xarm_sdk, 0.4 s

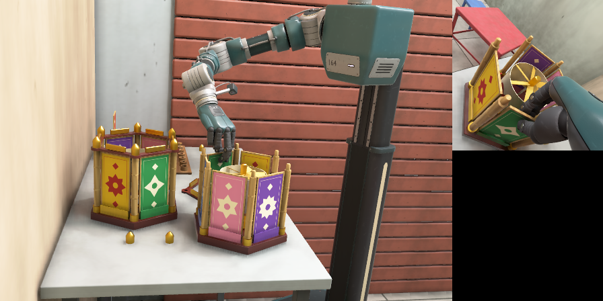R 500 20 165, 0 8 -100, -5 100 8, 0, tips 15 39 125, 24 52 126, 6 54 125, -10 43 56, -22 42 51. Base. Camera 1097 987 514, -51 -81 -28, -86 51 7
arm.set_servo_cartesian([499.8, 20.3, 165.0, 175.5, 0.1, -177.3])
arm.set_gripper_position(0)
arm.move_thumb(15.4, 38.8, 124.6)
arm.move_index(24.4, 51.9, 125.9)
arm.move_middle(6.4, 53.9, 124.8)
arm.move_ring(-9.8, 42.8, 56.0)
arm.move_little(-21.7, 41.8, 50.6)
base.move(0.0, 0.0, 0.0)

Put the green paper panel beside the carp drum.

arm.set_servo_cartesian([500.4, 20.5, 166.0, 175.5, 0.2, -177.3])
arm.set_gripper_position(43)
arm.move_thumb(15.3, 35.4, 124.1)
arm.move_index(25.1, 56.9, 126.4)
arm.move_middle(6.7, 56.7, 124.4)
arm.move_ring(-9.9, 43.0, 56.0)
arm.move_little(-21.3, 41.8, 50.5)
base.move(0.1, 0.1, 0.0)
